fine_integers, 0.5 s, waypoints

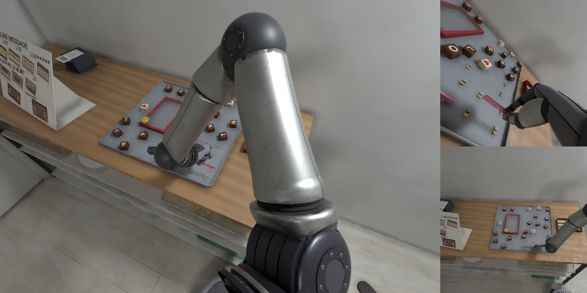R 413 -284 871, 1 -9 -100, 15 -98 9, 0, tips 12 32 105, 14 42 105, 6 37 55, -8 35 50. Base. Head -46 52. Camera 104 -55 1426, 43 -45 -78, -72 -70 0
41321,-28436,87134,30467,2314,123,0,1203,3165,10463,1415,4188,10509,571,3733,5500,-815,3454,4950,0,0,0,-8007,9003

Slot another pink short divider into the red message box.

35794,-39422,87519,29698,-7202,-350,0,1427,4112,10170,1510,3720,10315,573,3739,5496,-815,3554,4850,22,8,1,-8002,9003
